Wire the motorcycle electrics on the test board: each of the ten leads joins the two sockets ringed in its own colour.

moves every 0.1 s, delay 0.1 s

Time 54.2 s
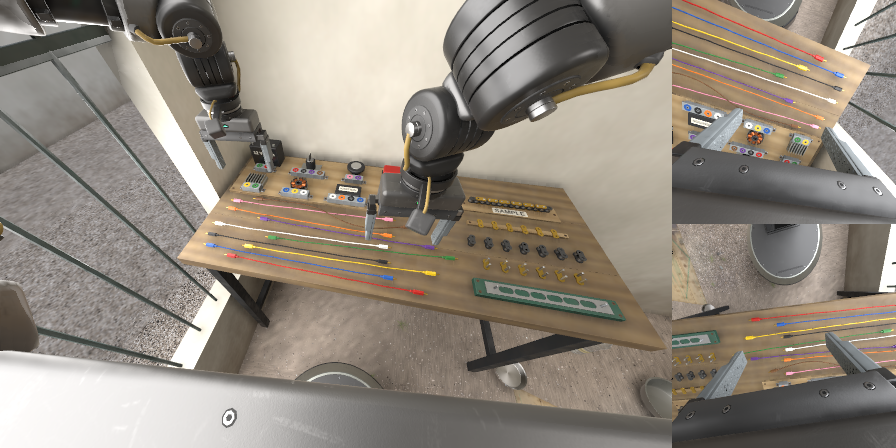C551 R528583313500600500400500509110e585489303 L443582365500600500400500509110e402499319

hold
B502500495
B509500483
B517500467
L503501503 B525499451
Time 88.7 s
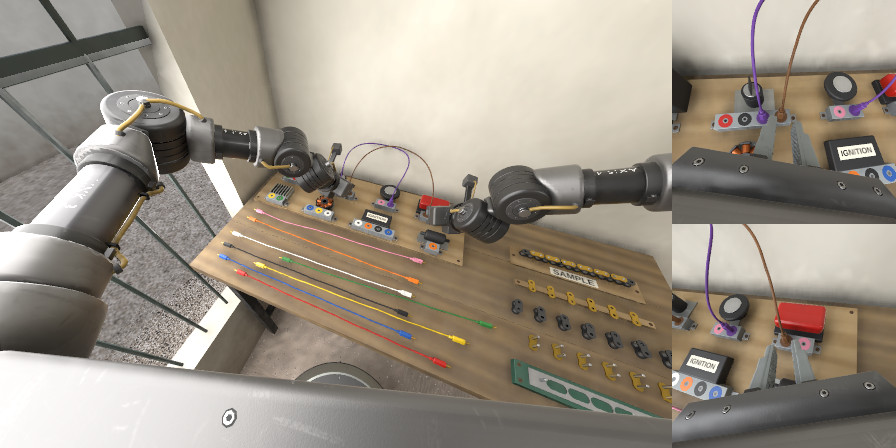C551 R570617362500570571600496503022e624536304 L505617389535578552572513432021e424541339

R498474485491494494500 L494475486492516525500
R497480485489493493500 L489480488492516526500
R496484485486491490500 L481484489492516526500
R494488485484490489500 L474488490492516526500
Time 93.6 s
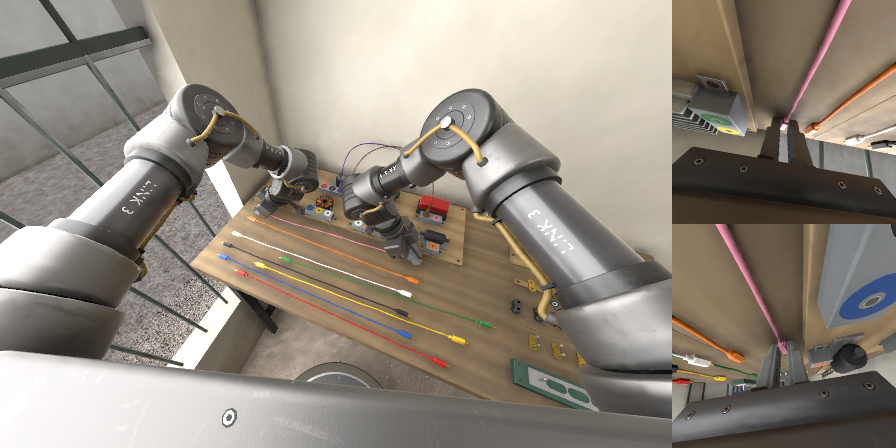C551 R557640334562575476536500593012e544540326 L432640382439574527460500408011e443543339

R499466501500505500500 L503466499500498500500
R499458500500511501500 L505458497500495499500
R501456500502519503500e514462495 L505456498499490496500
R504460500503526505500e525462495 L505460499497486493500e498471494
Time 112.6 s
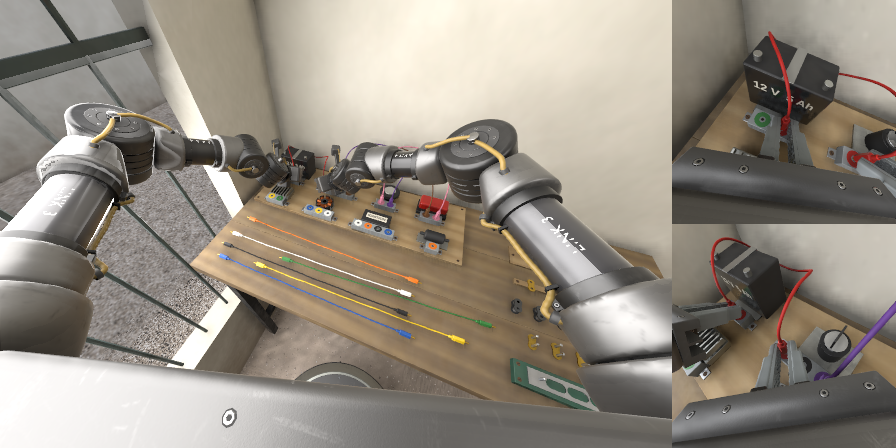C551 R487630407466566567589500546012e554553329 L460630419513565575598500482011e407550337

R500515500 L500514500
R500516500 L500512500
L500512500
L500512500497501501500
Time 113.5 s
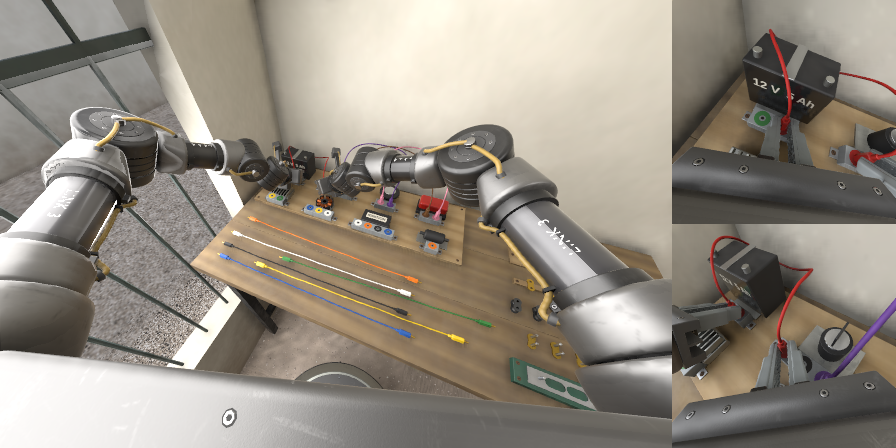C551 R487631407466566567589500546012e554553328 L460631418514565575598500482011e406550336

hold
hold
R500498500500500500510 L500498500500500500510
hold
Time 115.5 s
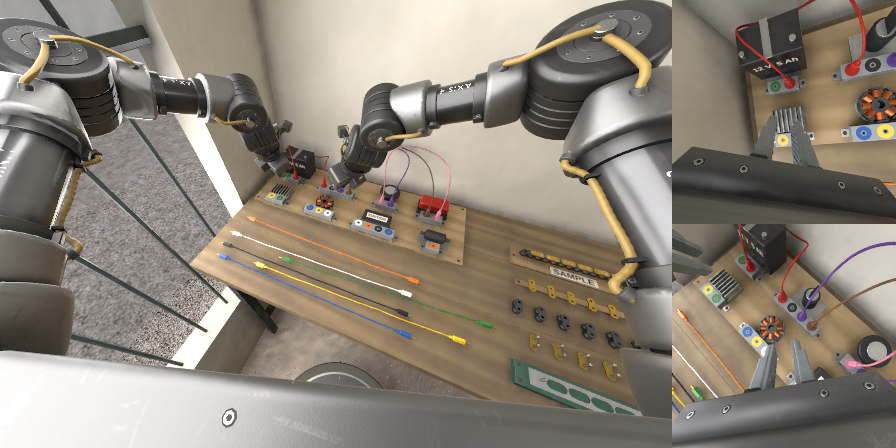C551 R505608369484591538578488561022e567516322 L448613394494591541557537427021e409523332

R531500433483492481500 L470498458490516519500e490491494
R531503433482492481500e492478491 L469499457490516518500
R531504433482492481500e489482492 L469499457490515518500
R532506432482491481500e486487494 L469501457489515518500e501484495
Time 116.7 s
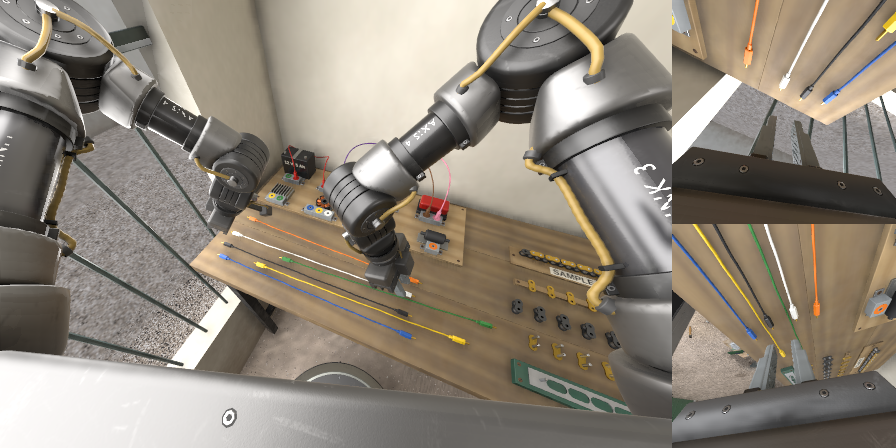C551 R537623301551584480543495590022e542521322 L417623350446580525474512404021e420521334

R504524489492496491500 L495524493494508510500
R502517495495498495500 L498517497497506506500
R501511498497498497500 L500511499498503504500
R501506499 L501505499
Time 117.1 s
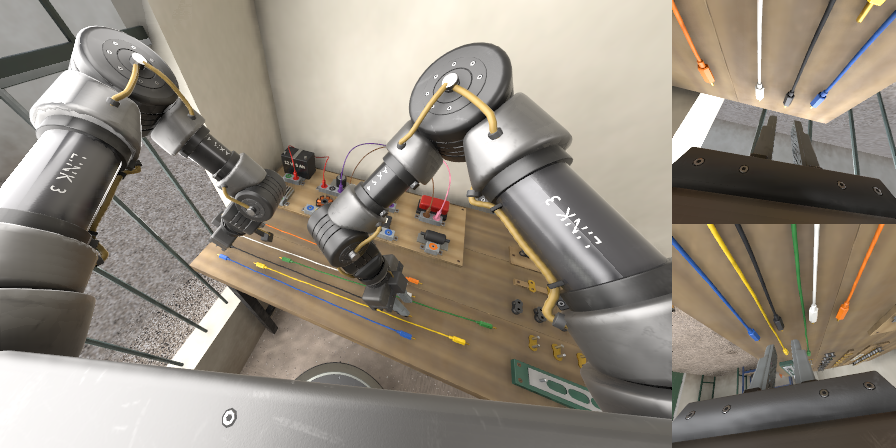C551 R539632297561575475538500592022e534531322 L415632348438575525463501407021e427530337

R500503500 L501502499500501501500
L500501499
hold
hold
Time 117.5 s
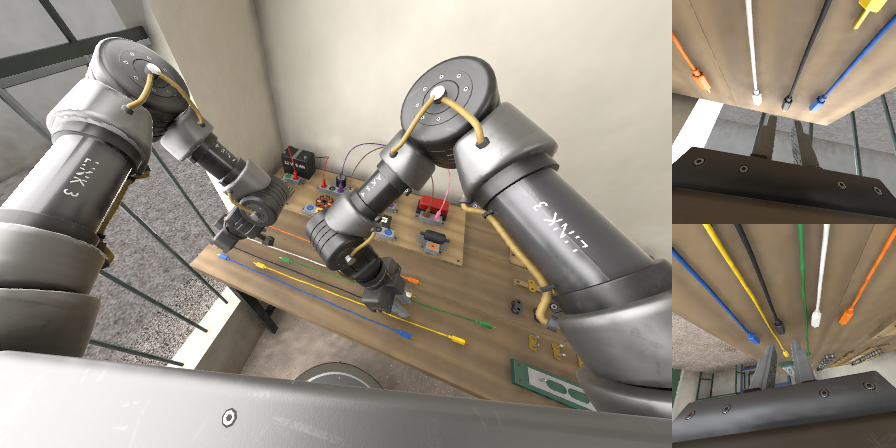C551 R539633297562574475538500593022e534532322 L415633348438574526462500408021e428531338

R495505503500500500491 L500501500
R490511506
R488514507 L500502501
R490513505e492517499 L500503501
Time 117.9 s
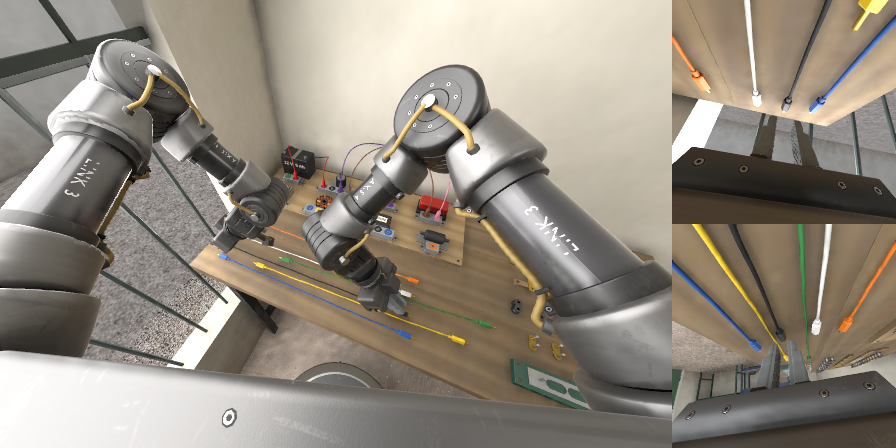C551 R536636299562574475538500593013e530535322 L415633348438574526462500408021e428531338

R494511502e499516502
R498509501500500500508e503516503 L501502500
R500506500 L501501500
L500502500
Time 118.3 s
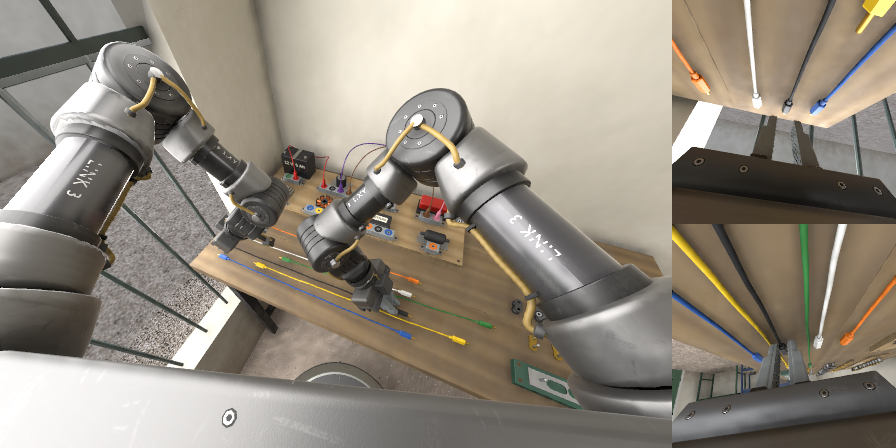C551 R534640300562574474538500593013e530540322 L415634348438574526462500408021e428532338

R499500498 L499502500
R499500496 L500503500
R500498496 L500502500
R504496497 L500503500
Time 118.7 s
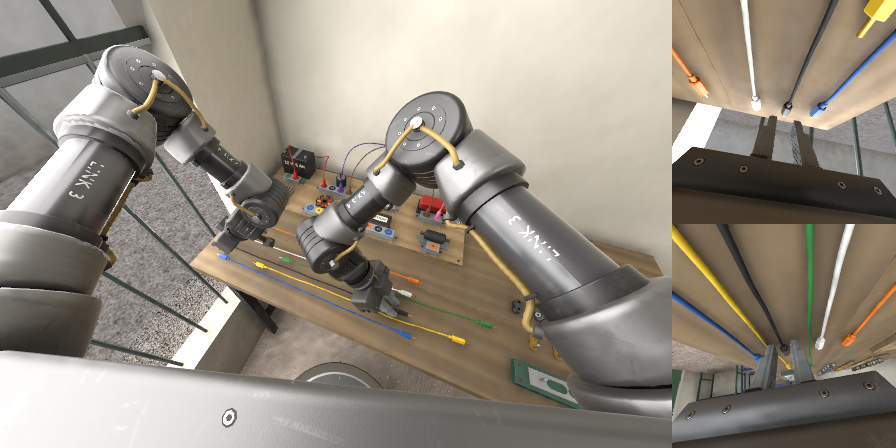C551 R534639299562574475538500593021e530540322 L415635348438574526462500408021e428533338

R510495497 L500507499
R515497497 L500511499
R513502498 L501511500
R508506499 L500509500
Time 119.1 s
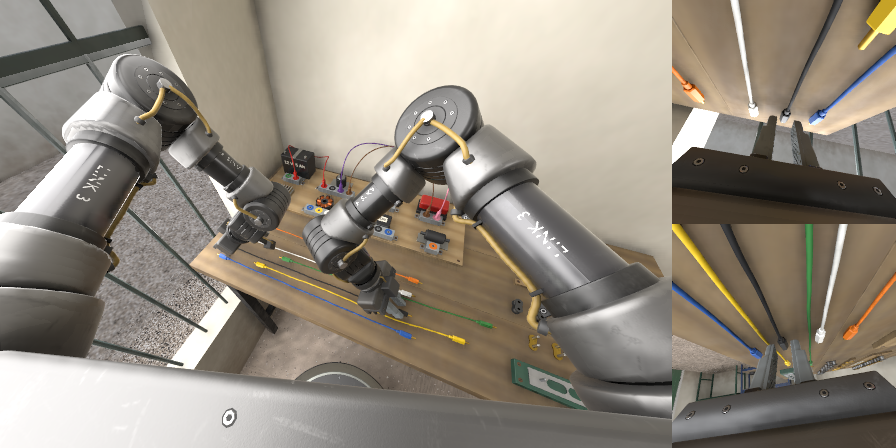C551 R539638298562574475538500593021e534539323 L415639348438574526462500407021e428536338

R502506498 L500506500
hold
R499501499 L500501500
R500501500
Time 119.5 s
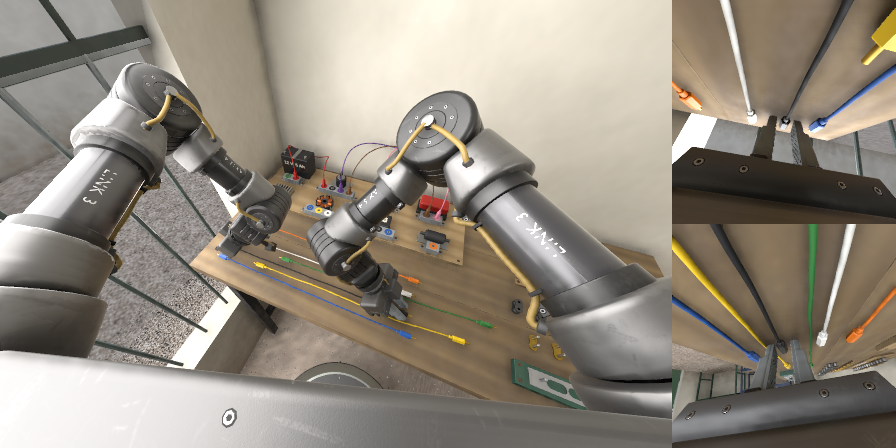C551 R539640297562574475538500593021e535541324 L415640348438574526462501408021e429538339

R500501500500500500480 L500501500499500500479
hold
hold
hold
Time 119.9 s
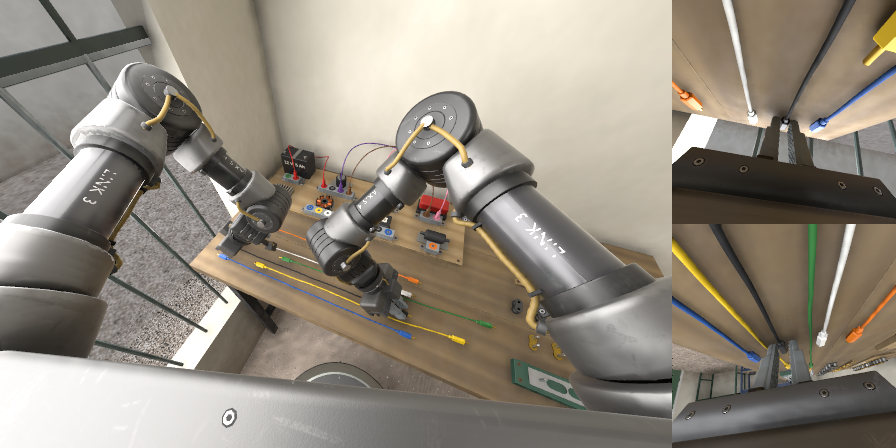C551 R539640297562574475538500593012e534541324 L415640348438574526462500408011e429538339

hold
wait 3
R499491500 L500491499
R498481500500501501500 L501481498500499500500
R497467502501505501500 L504467498500495499500e499469495
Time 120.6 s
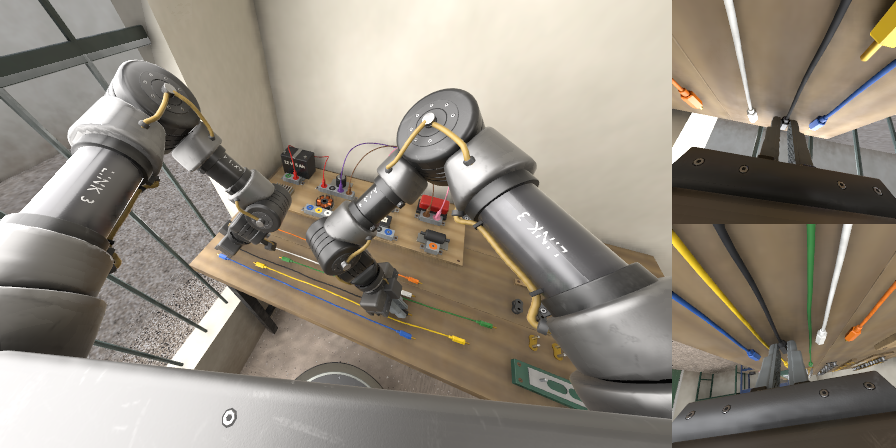C551 R539635297561575474539500592012e535538323 L415636348438574525463500407011e428535338

R498460503501510501500 L507459497500489499500e508456491
R499458507501517502500e530460499 L510457498499480497500e506453489
R502463509502523504500e538458497 L513462497499474495500
R502467513504526506500e546460496 L516467497499471492500
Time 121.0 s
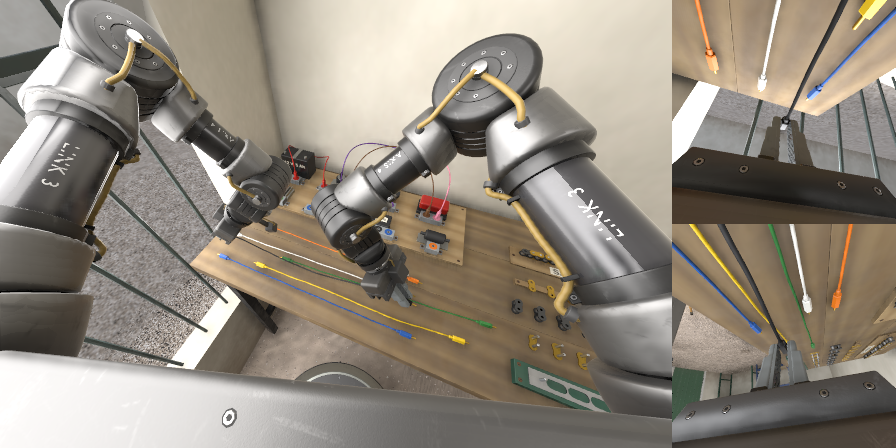C551 R538621300553577464556500583012e546523323 L419621347437577510485501401011e429518335

R502471515506526507500e553470496 L516472495500471490500
R502473517508524508500 L517474494501471489500
R503473519510524508500 L520474494502472488500
R502474522511524508500 L523474496503473486500
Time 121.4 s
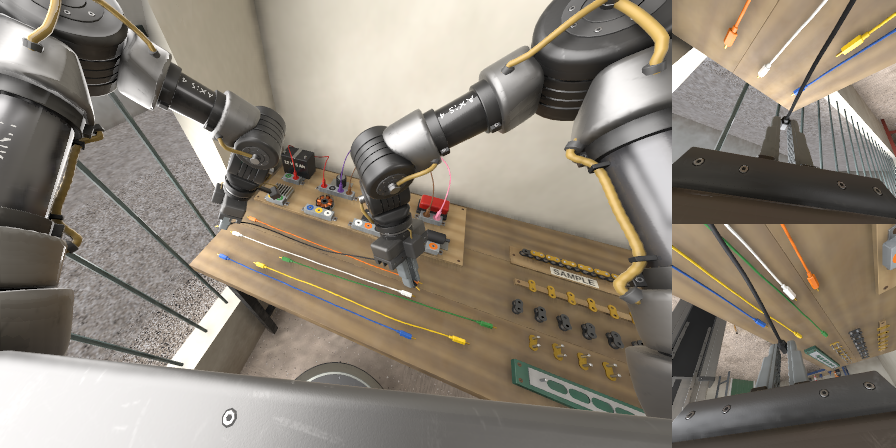C551 R539610306530586458581499558012e567512320 L426610345450586488525501403011e422510330

R501475523513523508500 L524475499505474485500
R499477524514522507500 L525477503507474485500
R498479524516522506500 L526479507509475486500
R497483526517522505500 L529483511510476486500
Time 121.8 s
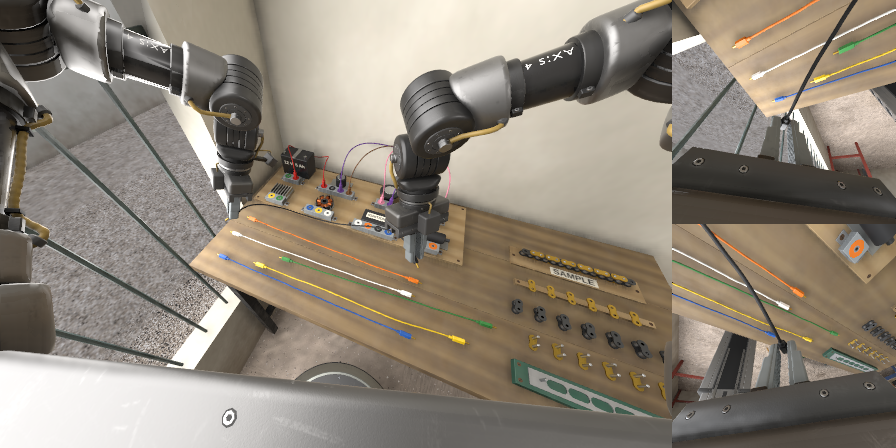C551 R539600316510595470595500530012e585506315 L436601346474595482558501418011e410505326

R497487528518520504500 L532487516512477486500
R496491531521518503500 L538492524515478485500
R494495535524516502500 L544496532518482484500
R493498539527511501500 L552498539521488483500
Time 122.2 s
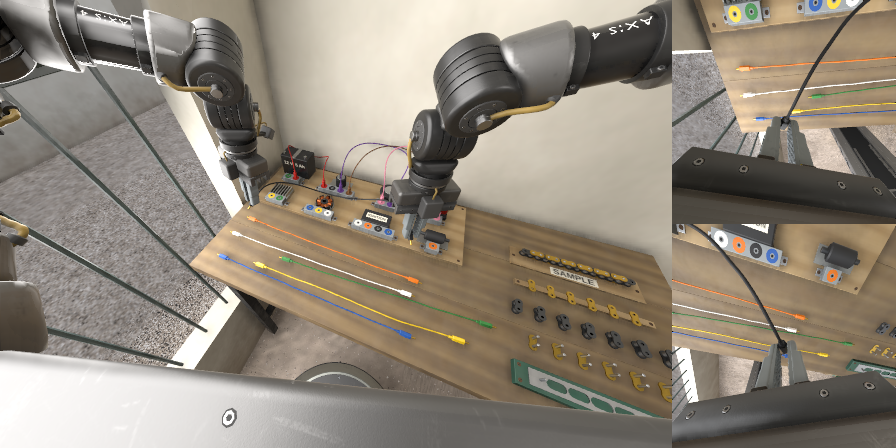C551 R537596330500600501600500502012e591503311 L453596356500600500580500440011e404506324

R492499542528506501500 L557499544524494482500
R492499543530502500500 L559500548525498482500
R492501542531500500500 L557501550526500482500
R492508539530499499500 L551508552526500483500
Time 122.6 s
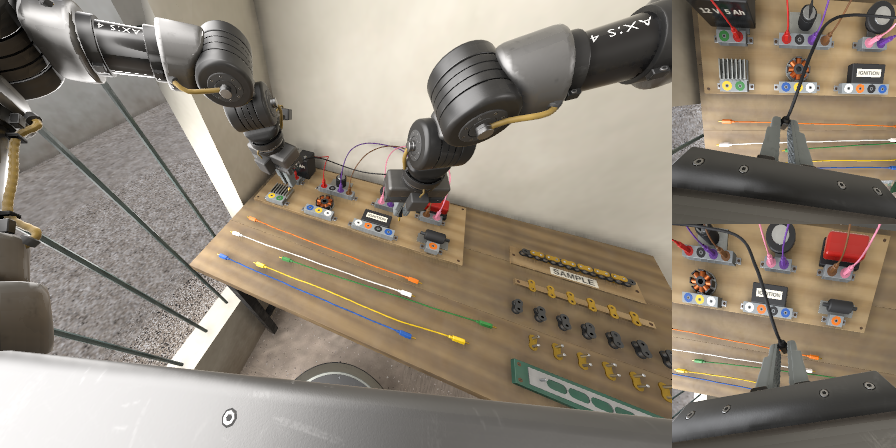C551 R534596347500592540600500499012e587503313 L476596375523592533583500444011e406513328

R493517534528500499500 L543517553525500484500
R493529527525500499500 L535529553522501485500e505546516
R494537520521499500500 L527538551518501488500
R497541512516499500500 L519541543514500491500
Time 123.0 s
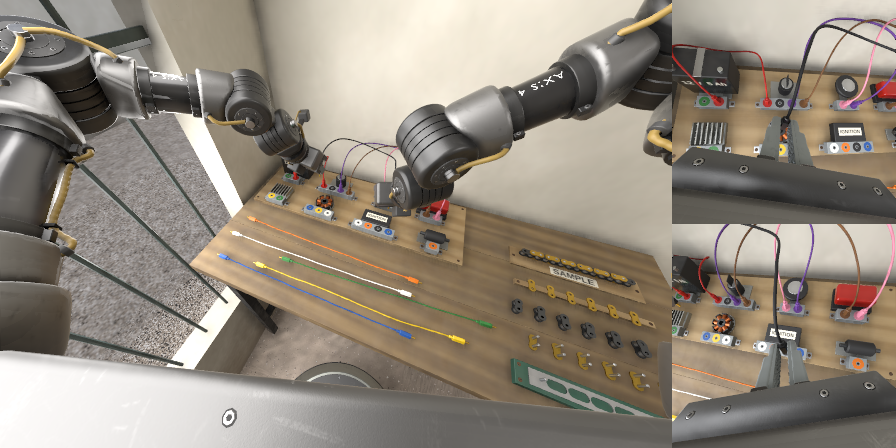C551 R532606357501576565600500498012e577513320 L488606393537576553582499443011e409529334

R499540506512499499500e472539517 L515540534511500494500
R500535501508500499500e476534513 L510535523508501496500
R500528499505500499500e483528509 L506529514505501498500
R500520498e491519505 L503521507503500499500
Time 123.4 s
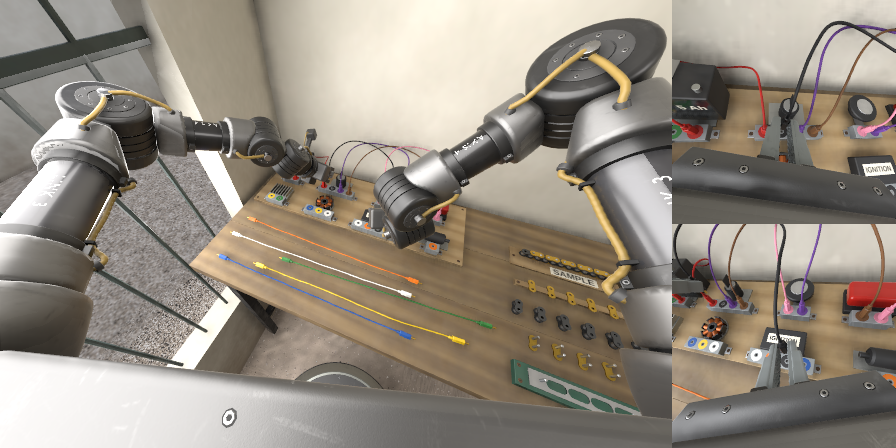C551 R531621358501567574600500499012e568528326 L493621405542567561583500444011e412545337

R501512499501500500500e496509502 L502513502
R501506500e499505501 L501507500
hold
hold
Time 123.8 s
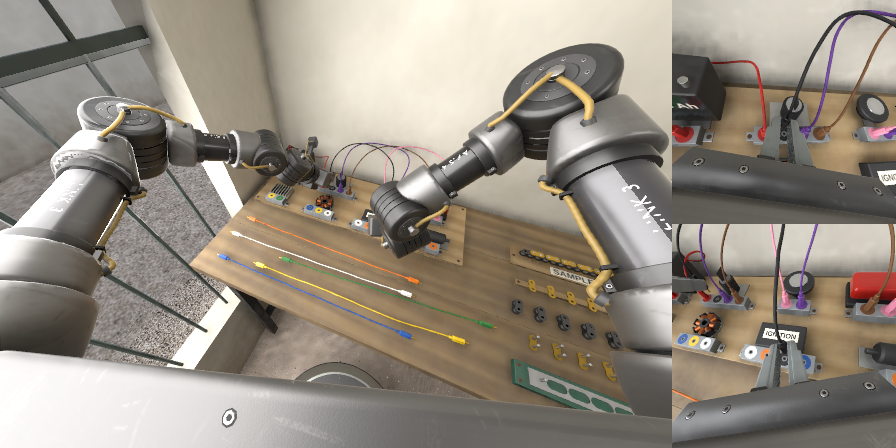C551 R531624358501567574600500499012e567530326 L493623405542566562583500444011e413548337

hold
hold
R497504498 L502503497
R494508496 L504507495
R494510497 L504509495
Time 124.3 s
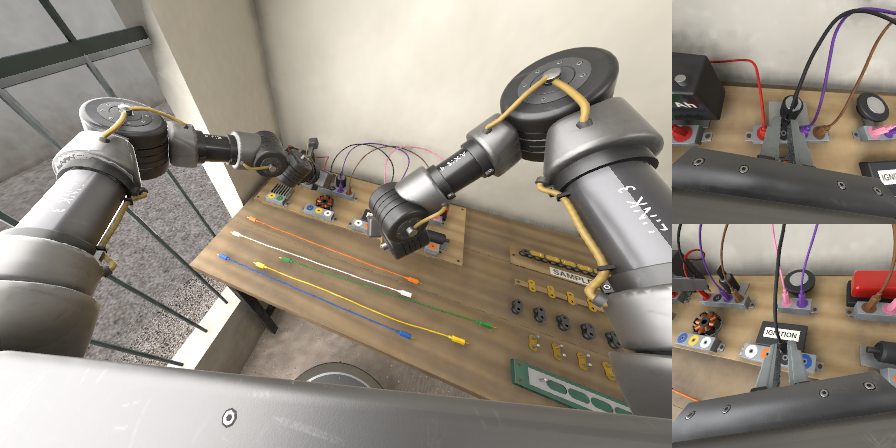C551 R530625358501567574600500499012e565532327 L494625404542566562583500444011e413549337

R498509499 L501509498
R500508500 L500508500
R501507500 L501507500
R500506500 L501506500
